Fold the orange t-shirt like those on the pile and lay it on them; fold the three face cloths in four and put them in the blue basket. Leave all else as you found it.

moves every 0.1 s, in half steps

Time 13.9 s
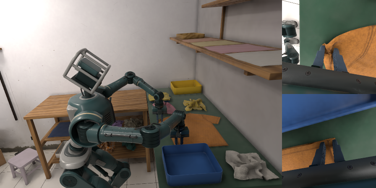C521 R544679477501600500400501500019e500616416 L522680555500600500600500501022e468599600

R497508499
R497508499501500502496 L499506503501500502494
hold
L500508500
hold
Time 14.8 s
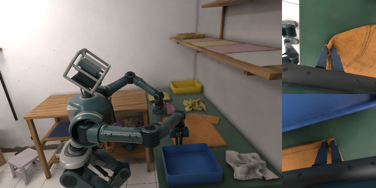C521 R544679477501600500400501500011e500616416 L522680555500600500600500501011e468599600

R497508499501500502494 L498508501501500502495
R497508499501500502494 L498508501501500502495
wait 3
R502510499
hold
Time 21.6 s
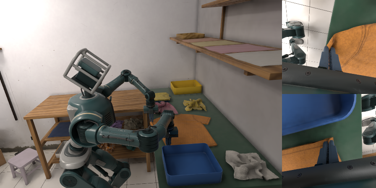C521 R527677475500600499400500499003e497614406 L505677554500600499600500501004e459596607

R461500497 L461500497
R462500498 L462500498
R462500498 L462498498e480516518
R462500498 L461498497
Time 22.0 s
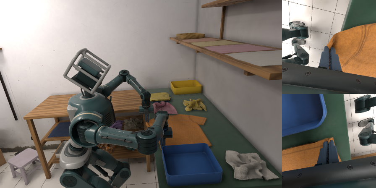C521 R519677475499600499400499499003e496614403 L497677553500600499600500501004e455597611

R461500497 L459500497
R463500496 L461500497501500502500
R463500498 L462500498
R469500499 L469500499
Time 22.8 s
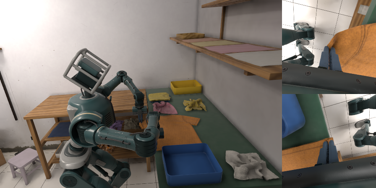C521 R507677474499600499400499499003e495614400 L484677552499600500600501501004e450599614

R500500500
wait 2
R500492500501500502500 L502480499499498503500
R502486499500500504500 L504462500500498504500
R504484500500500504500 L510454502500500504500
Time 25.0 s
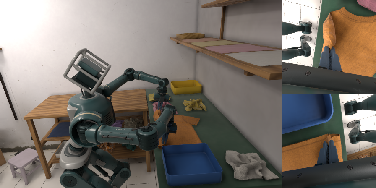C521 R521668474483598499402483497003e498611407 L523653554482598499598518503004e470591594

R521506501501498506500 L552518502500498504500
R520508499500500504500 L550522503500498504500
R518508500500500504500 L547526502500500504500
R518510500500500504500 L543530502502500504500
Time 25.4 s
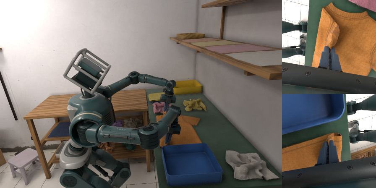C521 R526670474478598499402478496003e499613410 L534658555478597498597522504004e478596586

R516512501498500505500 L541532503502498504500
R512512501498498505500 L535536503500498504500
R512514501500498504500 L529540501500500504500
R509516500500500504500 L524542500500500504500
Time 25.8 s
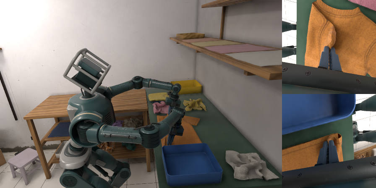C521 R529672475475597499403475495003e500614414 L542666555474597498596526504004e484604577

R506516499500500504500 L520542499500500504500
R504514500500500504500 L512544501500500504500e515530466
R503514501500500504500 L507542501502498504500
R502510499 L504526500
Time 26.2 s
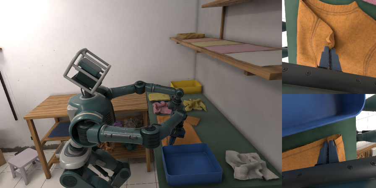C521 R530676475471596499404471496003e500616416 L545675555471596498595529505004e488611569

L503508501500500500500
R500500500500500500500 L500498500
hold
hold
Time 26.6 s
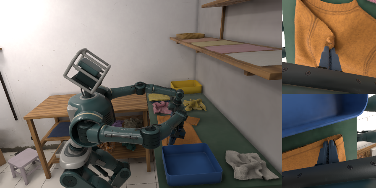C521 R530676475471596499405471495003e500617416 L545676555471596498595529505004e488612568

hold
hold
R496494500501500497500 L482480500501500497500
R488488499501500493500 L462462498501500493500
R484482499500500491500 L449448500501500488500
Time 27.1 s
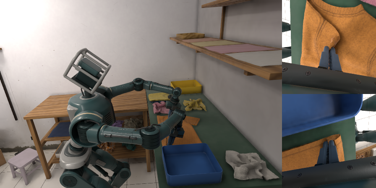C521 R528674475474597499404474495003e500616414 L540671555474597499597526505004e485607576

R479478499499500489500 L439440498501500488500e450436577
R475476499501500488500 L434434496499500489500e444434569
R475474499500500487500 L429436496499500489500
R475476499500500487500 L430442498500500487500
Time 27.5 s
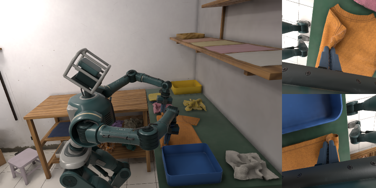C521 R523669474483599499402483495003e498612408 L525657554484599499599516505004e473593592

R473482500501500488500 L433454499500500487500
R473490500502500490500 L435470498500500491500
R473502500 L443500496500500496500
R477510498499500498500 L454522497e477502522
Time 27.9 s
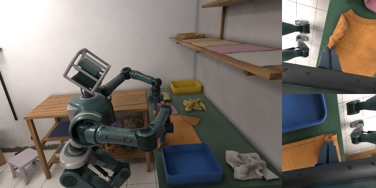C521 R517668474489599500401489495003e496610404 L512654554491600499599509505004e462590602

R484512499 L471524500e487500511
R496506500 L494510501e498500501
R513496500 L522494500
R525492501501500502500 L546488503499500503500
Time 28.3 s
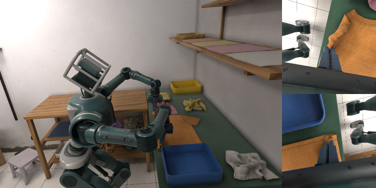C521 R517669474490599499401490495003e496611404 L512655554490600499599510505004e461590603

R525498501501500506500 L552500502499502507500
R521508501499500512500 L549518501501500511500
R521512501500500513500 L547532502500500513500
R519514502500500513500 L546538503500500513500
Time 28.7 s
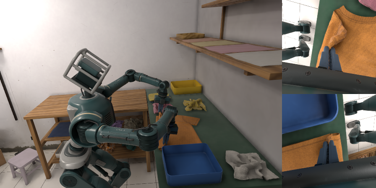C521 R523670474481598500402481495003e498612407 L524659555481598499598519505004e470593595

R518514500499500512500 L545542501499500512500
R518516500499500512500 L545542501499500512500e543528451
R518518500499500512500 L545540501500500513500
R518516500499500512500 L546538503501500511500
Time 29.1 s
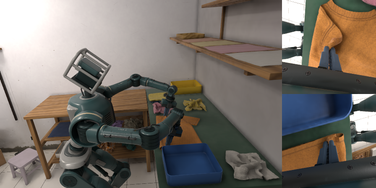C521 R526673475473596499404473495003e499615412 L532667555472596498596528505004e480600585

R518516500 L546540503
R516516501 L546540503
R515514499 L545536501
R513510500 L537528502
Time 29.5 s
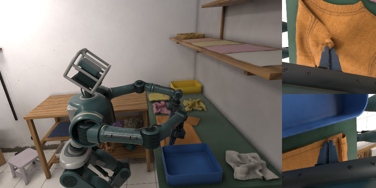C521 R530677475470595499405470495003e500617416 L543676555470595498595530505004e487610572

R507506501 L521514501
L507504501
hold
hold
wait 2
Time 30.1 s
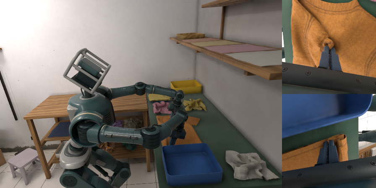C521 R531677475471596499405471495003e501618416 L545677555471596499595529505004e488613569

R502500499500498500509 L501500502500500500508
R504500500500498500519 L503500501500500500518
R509500500 L509500500499500498500
R512500501500500496519 L513500500500500496517
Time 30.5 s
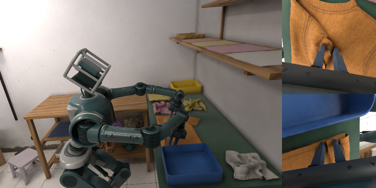C521 R532677475471596498404471495026e501618417 L546677556472596498596528505026e488613568

R514500502501500493500 L516500501499500494500
R518500500501500493505 L518500500501500493509
R520500499500500491500 L520500499502500490500
R519500502500500487500 L522500500500500487500
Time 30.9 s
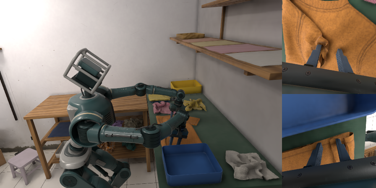C521 R536677475477597499403477494035e501617418 L550677556478598499597522505040e489613566

R519500502500500487500 L525498501500500487500
R522500500500500487500 L528498502500500487500
R524500500500500487500 L527500500500500487500
R523500502502500486500 L527500500500500487500
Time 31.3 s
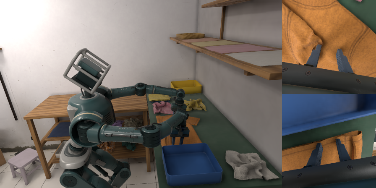C521 R541677475488599499401488494035e501616417 L556677556488599499599512505040e489613566

R523498502502500486500 L528498502500500487500
R527496500500502487500 L527496500500500487500
R527490500500502487500 L528490502500500487500
R528482502501500488500 L528482502500500487500
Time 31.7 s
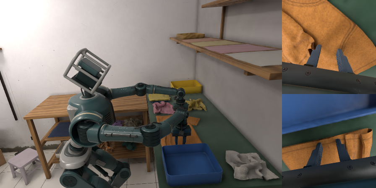C521 R546676476498600500400498495035e501615417 L562676557498600500600502505040e489613565

R531468501 L522466500500500487500e500474504
R537456502 L515454499500500487500
R535448503 L507446501501500488500
R532448502 L503448501501500493500
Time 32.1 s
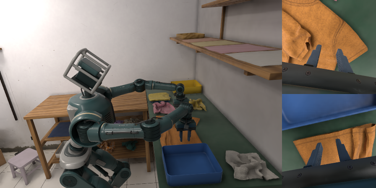C521 R554666476499600500400499495035e501611421 L565665557507600500600493505040e487606568

R521466501 L500466500500500496500
R506490499499500498500
R500500500
hold
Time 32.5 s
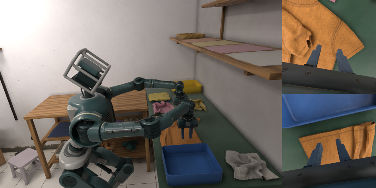C521 R555663476500600500400500495035e502609423 L565663557508600500600492505040e487603570

B501500500
L500500500 B508502500
B520506500
B534511500
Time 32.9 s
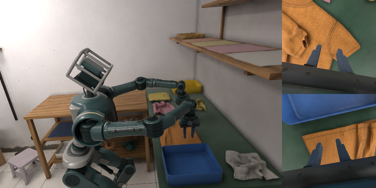C521 R561663478500600500400500495035e505609425 L570662559508600500600492505040e490603572

B546514500
B554516500
B556517499
B553516499
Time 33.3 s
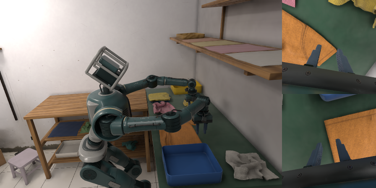C521 R583663487500600500400500495035e526609434 L593663568508600500600492505040e512604580

B546514500
B536511500
B524507500
hold
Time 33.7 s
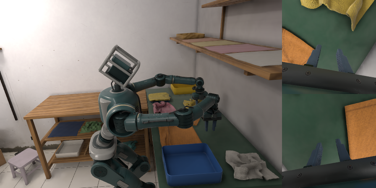C521 R597663493499600500400499495035e542609440 L606663574508600500600492505040e528604587

hold
hold
hold
hold
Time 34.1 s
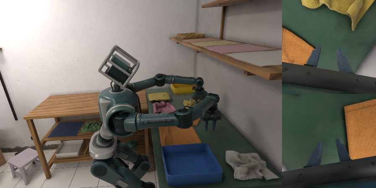C521 R596663493500600500400500495035e542609440 L606663573508600500600492505040e528604587

hold
hold
R492506493 L497506493
R484512485 L493512486501500502500
R476518478501500502500 L490516478500500504500
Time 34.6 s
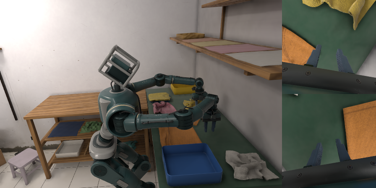C521 R595664491500600500400500495035e542610437 L605664572508600500600492505040e528604587

R472520474500500504500 L489522472500500504500
R470522470 L488524470500500504500
R468522471 L486524471500500504500
R468522471499500503500 L487522473500500504500
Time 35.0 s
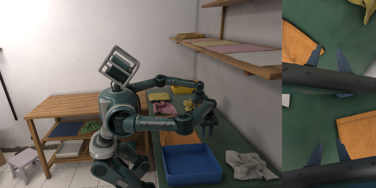C521 R589668486498600500400498495035e540612428 L603668567505600500600495505040e528605586

R468524471500500504500 L488524470
R469524468 L488524470500500504500
R470522470 L488522470
R475518476499502503500 L489518477499500503500
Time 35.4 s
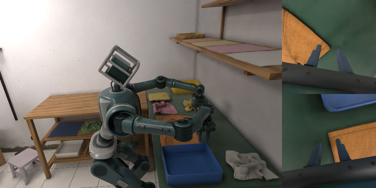C521 R582673479496600500400496495035e537614420 L600673560501600500600499505040e529608584

R481514483 L492514484499500503500
R489506492501500502500 L497508493
R496502497
hold
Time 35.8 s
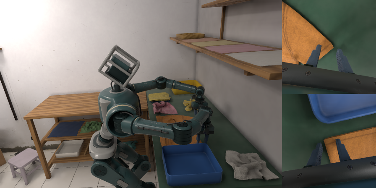C521 R579676476495600500400495495035e535615417 L599676557500600500600500505040e529609583

hold
L500500500
R498502501 L497504499
R498506501 L496508500501500502500
R496508500 L496510500
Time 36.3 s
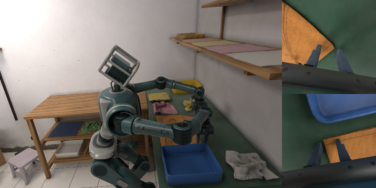C521 R579677476495600500400495495035e535615417 L598677557499600500600501505040e529609583

R496508500 L495512498499500503500
R496508500 L493512499
R496508502498500501500 L494510501499500503500
R496506502 L496508502
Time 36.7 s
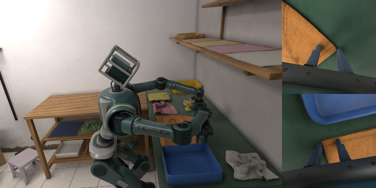C521 R578678477495600499400495495035e535616417 L597679557498600500600502505040e529610584

L500504500
hold
L500498500500500500497
L500500500
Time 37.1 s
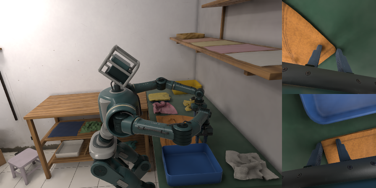C521 R577678477495600499400495495035e535616417 L597679557498600500600502505037e529610583

Le502492495
hold
hold
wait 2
R500502500 L499502498
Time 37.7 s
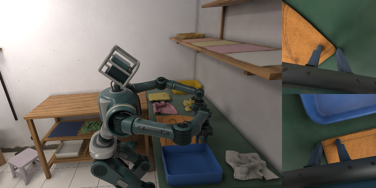C521 R577678477495600499400495495035e535616417 L597679557498600500600502505037e529609583

R500506500 L499506498
R500508500 L500508500
R500508500 L500506500
R500506500 L500508500
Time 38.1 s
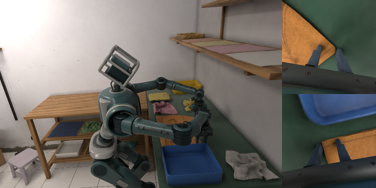C521 R577679477495600499400495495035e535616417 L597680557498600500600502505037e530610583

R500508500
hold
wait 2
R498508501500500500497 L498508501500500500496
R497508499
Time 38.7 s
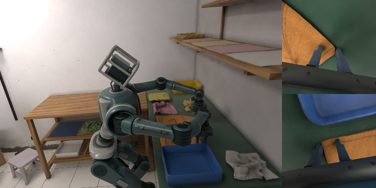C521 R577680477496600499400496495033e535616417 L596680557498600499600503505033e530610583

R496508500501500502490 L496508502500500500493
R496506500499500503494 L496508500
R497508499500500500497 L498508501502500499497
R496508500 L496508500
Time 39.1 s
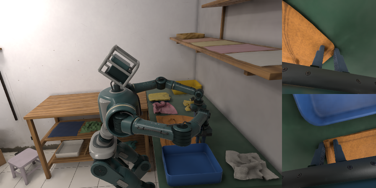C521 R576680477495600500400495495022e535616416 L596680557498600500600502505024e529609584

R496506500500500500496 L496506500500500500495
R496506500 L496508500
R496508500500500500496 L496508502499500498496
R495508498 L494508501
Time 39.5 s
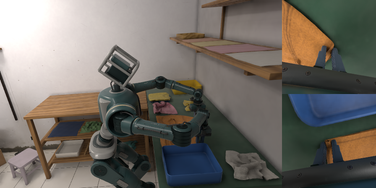C521 R575679477495600500400495495015e535616416 L594680557498600500600502505015e529609585

R496508500500500500495 L496508500500500500495
R495508498 L494506501
R495508498500500500495 L496508502500500500495
R493506499500500500495 L494508501500500500495
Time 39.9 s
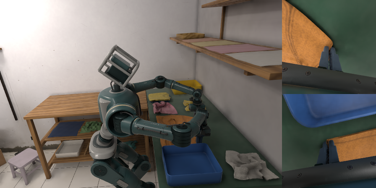C521 R574679477495600500400495495003e535616415 L593680557498600500600502505004e528608587

R495508498 L494508501
hold
hold
hold
R493504499498502501500 L487496500
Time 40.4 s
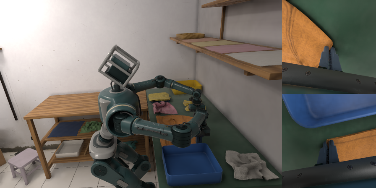C521 R574679477496600500400496495003e534616414 L593680557499600500600501505004e528608588

R488500499 L476486500
R488496499499500498500 L474476501502500499500
R490492498500500496500 L475472499501500497500
R490490498 L473472500501500497500
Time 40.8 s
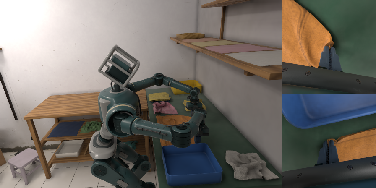C521 R572678476498600499400497496003e533615413 L588676557499600500600501505004e525603593

R488488499500500496500 L471470499501500497500
R489488501500500496500 L466468498501500497500
R489486501500500496500 L464466499498500496500e479464526
R488486499500500496500 L464462499498502496500e475464527
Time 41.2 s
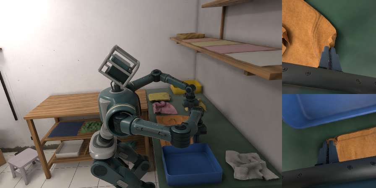C521 R569676476501600499400501496003e532614411 L580669556502600500600498505004e521596599

R486486498502500495500 L462460498501500497500
R487484500501500493500 L457460498501500497500
R485484501499500494500 L455460499500500496500
R484484499499500494500 L455460499500500496500
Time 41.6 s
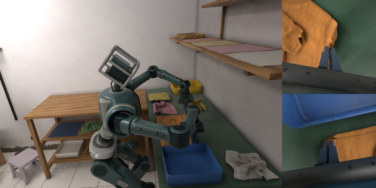C521 R567673476505600500400505496003e531613408 L573661556504600501600496504004e515590605

R484486499501500493500 L453462498500500496500
R484492499501500493500 L452476496500500496500e471476523
R482496500500500496500 L451492499500500496500e473482522
R484502499500500496500 L451512499500500496500e477492522
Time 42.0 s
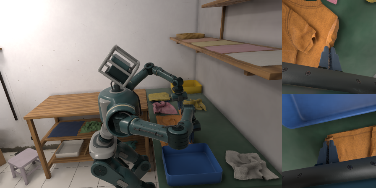C521 R562670476510599500401510496003e529611406 L561655555509600501599491504004e509585611

R485508501499500494500 L453526498500500496500
R484512499499500494500 L454532497500500496500
R484512499501500493500 L455534499500500496500
R484512499501500493500 L455534499500500496500
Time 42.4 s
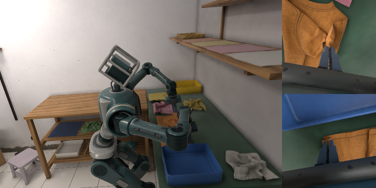C521 R559672476514599500401514496003e527612404 L552660555513599501599487504004e505586615

R485512501500500496500 L457534498
R487510500500500496500 L462532498501500497500
R488510499500500496500 L464530499501500497500e495502504
R488510499500500496500 L466528498499500498500
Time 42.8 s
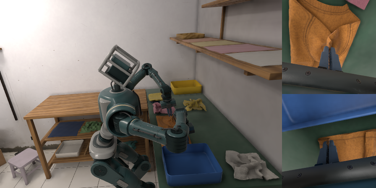C521 R556675476519598500402519496003e527613403 L542668555515599501599484504004e504587617

R489510501500500496500 L471524499498500496500
R491508500500500496500 L473524500
R491506500500500496500 L473524500501500497500
R491506500 L473522500501500497500
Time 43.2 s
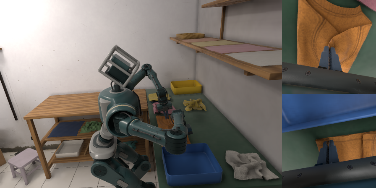C521 R554676476522598500403522496003e526614402 L537673554517598501598483504004e504589618

R491508500501500497500 L475520499
hold
L497504499
L500500500
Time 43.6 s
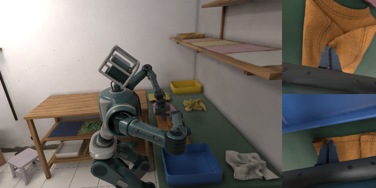C521 R553677476524597501403524496003e526615402 L533676554519598501598481504004e504590619

hold
hold
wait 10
R500498500499500498509 L499500498501500497508
R497498499499498498519 L498498496500500496518
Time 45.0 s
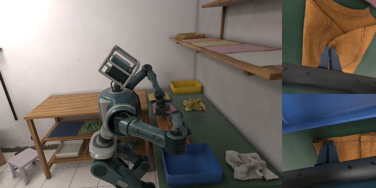C521 R553677476524597501403524496007e526615402 L532676554519598501598481504009e504590619

R493500499500498500500 L494498496500500500500
R488502499500500504516 L488498499499500503514
R484502499499500507500 L485500501500500504500
R482500500499500507504 L482500500500500509505
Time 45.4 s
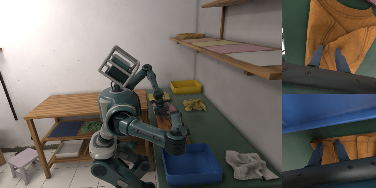C521 R550677475522598500402522495032e525615401 L530676554518598501598482504032e504590619

R479500499500500509500 L479500499499500512500
R479500499501500511500 L478500500499500512500e498494496
R478500500500500513500 L476500500500500513500
R478498500500500513500 L473500500500500513500
